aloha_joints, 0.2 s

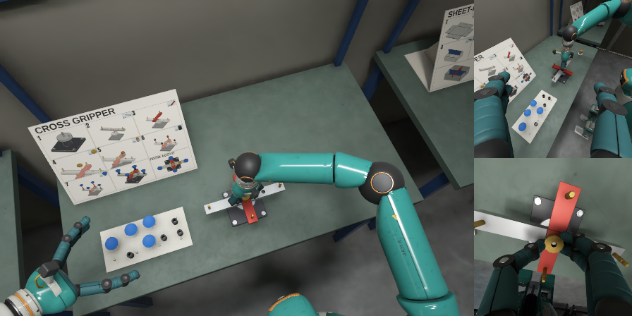R joints 112 31 -98 77 -70 72 -45, 504 1 96, 1 1 -100, 32 -95 0, 19, tips 0 -19 145, 12 18 146, -12 16 146. L joints 36 73 35 105 -62 95 -108, 387 338 403, 45 -75 -48, -86 -51 -2, 126, tips 0 75 145, 12 -74 147, -12 -74 147. Torso joints 477. Base. Camera 198 133 1108, 39 -13 -91, -30 -95 1
[0.620, 1.266, 0.605, 1.828, -1.077, 1.649, -1.891, 1.00, 0.000, 0.075, 0.145, 0.012, -0.074, 0.147, -0.012, -0.074, 0.147, 1.953, 0.539, -1.710, 1.342, -1.220, 1.259, -0.779, 0.15, 0.000, -0.019, 0.145, 0.012, 0.018, 0.146, -0.012, 0.016, 0.146, 0.477, 0.000, 0.000, 0.000]

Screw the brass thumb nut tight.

[0.621, 1.266, 0.606, 1.828, -1.077, 1.649, -1.890, 1.00, 0.000, 0.075, 0.145, 0.012, -0.074, 0.147, -0.012, -0.074, 0.147, 1.985, 0.534, -1.759, 1.333, -1.171, 1.228, -0.312, 0.03, 0.000, 0.006, 0.132, 0.012, -0.003, 0.138, -0.012, -0.002, 0.138, 0.477, 0.000, 0.000, 0.000]
